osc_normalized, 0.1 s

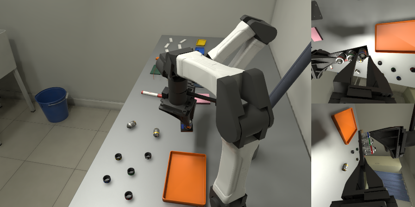R 223 -69 133, 25 94 -23, -4 25 97, 7. L 197 39 152, 2 -25 -97, 27 94 -23, 31. Camera 153 681 687, 19 -79 -59, -98 -22 -3

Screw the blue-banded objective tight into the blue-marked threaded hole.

[0.000, 0.000, 0.000, 0.000, 0.000, 0.000, 1.00, 0.001, -0.006, 0.000, -0.012, 0.084, 0.323, 0.18]
